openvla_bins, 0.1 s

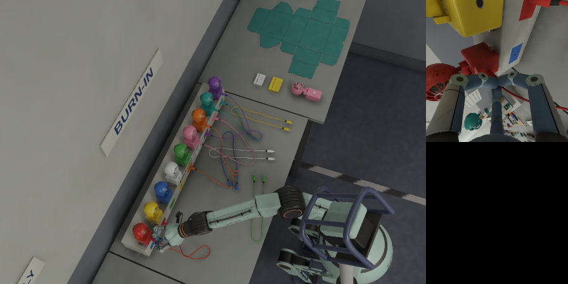R -237 412 1775, -77 38 51, 52 84 15, 1, tips 0 -6 129, 8 5 133, -9 5 133. Base. Camera 1868, -4 -47 -88

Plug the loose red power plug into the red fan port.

128 128 128 128 128 128 0 128 128 128 128 128 128 129 128 128 128 128 128
